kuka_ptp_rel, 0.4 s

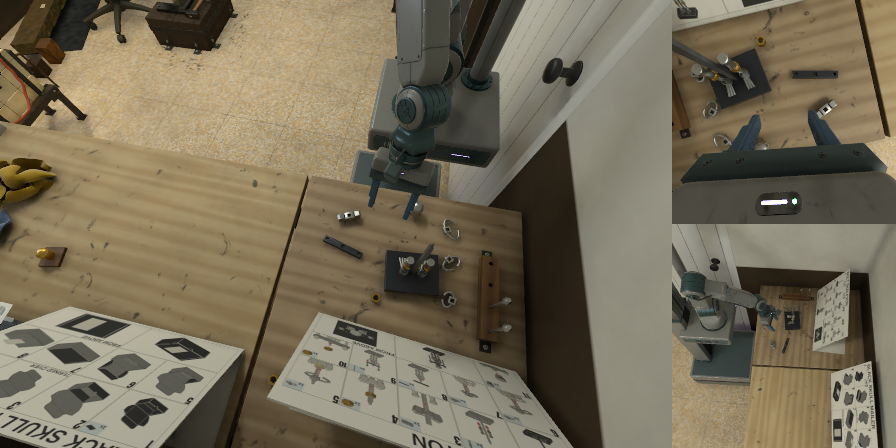R joints 81 16 82 141 126 -24 56, 433 -45 935, 35 -7 -93, -19 -98 0, 68. Torso joints 476. Base. Camera 760 -78 1526, -40 -11 -91, -21 98 -2

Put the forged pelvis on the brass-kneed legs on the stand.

PTP_REL {A1 6.75, A2 12.70, A3 -0.28, A4 -0.80, A5 -6.47, A6 -2.83, A7 -20.04}
GRIP(71.8)
